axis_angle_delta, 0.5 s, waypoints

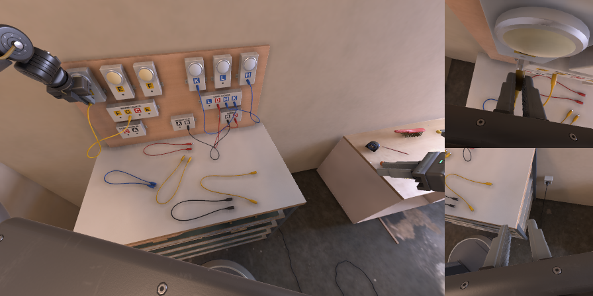R 486 -390 333, 44 48 -76, 74 -67 1, 25. L 573 661 350, 43 19 -88, 42 -91 1, 11. Base. Head 12 50. Camera 125 17 745, 63 14 -77, 21 -98 0

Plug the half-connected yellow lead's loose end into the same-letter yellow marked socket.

right position: 0.0 0.0 0.0
left position: 1.1 0.6 0.0; rotation: 0.86 -0.52 -0.05 0.8; gripper: 0.0
base: 0.0 0.0 0.0
